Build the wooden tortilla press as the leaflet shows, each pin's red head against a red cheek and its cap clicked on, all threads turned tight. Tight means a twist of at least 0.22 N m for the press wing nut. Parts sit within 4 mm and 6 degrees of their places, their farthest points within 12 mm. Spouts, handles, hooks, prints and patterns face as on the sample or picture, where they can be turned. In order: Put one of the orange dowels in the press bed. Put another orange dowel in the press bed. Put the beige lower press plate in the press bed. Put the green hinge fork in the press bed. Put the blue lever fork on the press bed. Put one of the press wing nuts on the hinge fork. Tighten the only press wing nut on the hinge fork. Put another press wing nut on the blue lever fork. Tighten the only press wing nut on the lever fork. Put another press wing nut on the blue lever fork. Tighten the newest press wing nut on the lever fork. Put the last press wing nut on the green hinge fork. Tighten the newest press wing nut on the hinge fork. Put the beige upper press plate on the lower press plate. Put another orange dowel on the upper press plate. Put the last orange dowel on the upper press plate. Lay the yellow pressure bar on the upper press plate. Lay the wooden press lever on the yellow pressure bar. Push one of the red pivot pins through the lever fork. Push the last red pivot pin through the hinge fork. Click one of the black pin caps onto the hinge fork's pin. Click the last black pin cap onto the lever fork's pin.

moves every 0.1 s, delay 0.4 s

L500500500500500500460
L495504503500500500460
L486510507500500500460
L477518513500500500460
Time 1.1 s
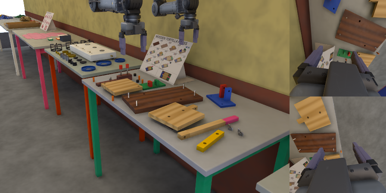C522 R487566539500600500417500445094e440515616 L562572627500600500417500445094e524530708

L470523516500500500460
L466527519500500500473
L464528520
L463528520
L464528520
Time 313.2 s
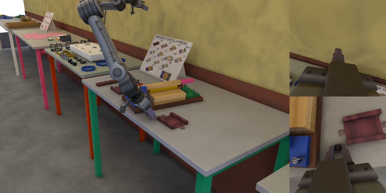C522 R508643539546583531555501417028e442521544 L504537801568542560566500425000e388529796

R499502500491500513500
R500502500491500513500
R499502500491500514500
R499501500492500513500
R499501500492500512500
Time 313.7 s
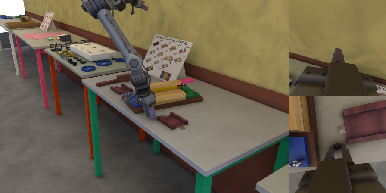C522 R507644539523596516555500417028e450514543 L503537801568542560566500425000e388529796

R499501499495500507500
hold
hold
R500500500500500501472
hold
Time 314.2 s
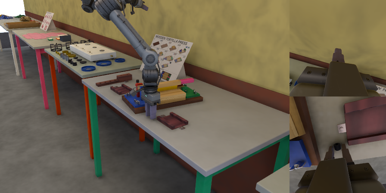C522 R507645539501600500555500417028e460517551 L504537801568542561566500425000e388529796

hold
hold
hold
hold
hold
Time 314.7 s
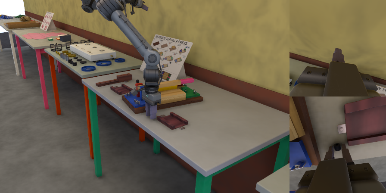C522 R507645539499600500555500416028e461518552 L504537801568542560566500425000e388529796

hold
R500488500 L501506489499503501500
R500475500 L503513476498506502500
R500462498 L504521464497508504500
R500454500 L504524458497510505500
R501451502 L505526454496511505500
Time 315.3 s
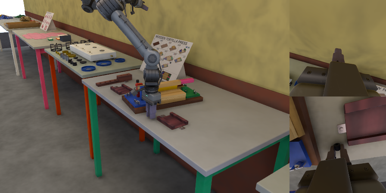C522 R507645539499600500555500416019e461518552 L504537800568542560566501425000e388529796

R502452505500498500500 L505527451496512505500
R505459516500492500500 L504528451497512506500e501514484
R508470527501487500500 L504527452497512506500
R511484535501484500500 L504526453497512506500
R512494537500483501500 L503528451497511506500
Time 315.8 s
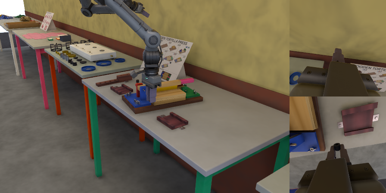C522 R507621539500600499555500417019e455501540 L506549778574551544551500414000e388536790

R512500539500482501500e517508511 L503527451498512506500
R512501538500482500500e516508511 L504526452498512506500
R512500537500483500500 L503527452498512506500
R511500537500483500500 L503527452498512506500
R512500538500482500500 L503527452499512507500
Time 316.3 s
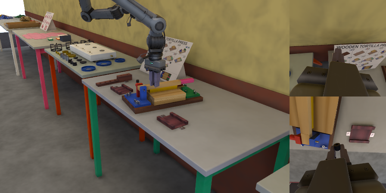C522 R512610556500600500576500435019e456495538 L508565751575562525531500405000e389544779

R512500537500482500500 L503527452499512507500
R512500537501483500500 L503526452499512506500
R511501537500483500500 L502527452500511506500
R511501538500483500500 L502527453500511507500
R512500538500483500500 L502526454500512507500
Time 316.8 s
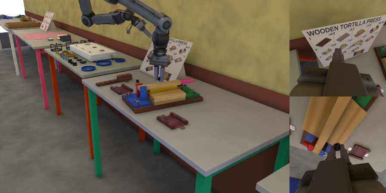C522 R519610577500600499594500465019e464500545 L510580724570571506508501400000e393552766

R512500537500482500500 L502526453501512507500
R511500537500482500500 L502526453501512506500
R512500537500483500500 L502525455501511506500
R511500537500483500500 L502523459501510506500
R512500538500483500500e519501530 L501518467501508505500
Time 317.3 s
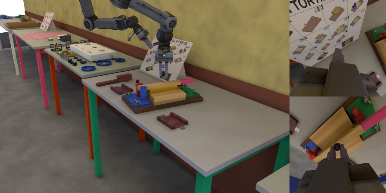C522 R525610598500600500600500498019e474506556 L511595698560579492486500401000e400557750

R512500537500482500500 L500513476501506503500
R512500538500482500500 L500507489500504502500
R511501537500483500500 L500502497
R511500537500483500500
R511499535500483500500 L500500500
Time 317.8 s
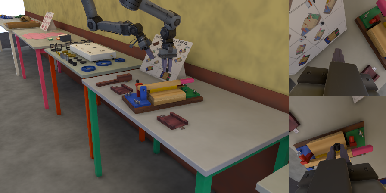C522 R532610619500600499595501531019e484509571 L512607676549585484468501405000e409557736

R509500530500486500500
R507500523500490500500
R504500512500494500500
hold
hold
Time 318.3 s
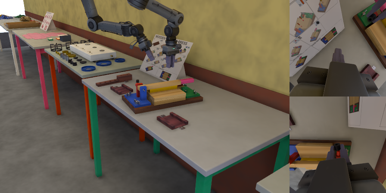C522 R538610639499600499579501561019e492510590 L513609674548586483466500406000e411556733

R499500500
hold
hold
hold
L499500501
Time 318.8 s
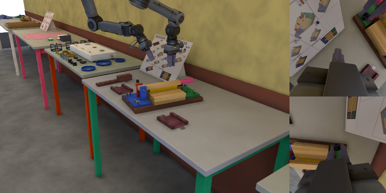C522 R540610643499600499575501567019e494509596 L512609674548586482466500406000e410556733

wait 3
B501500499
B507497490
B519491474
L503499498 B533485458
B543480445
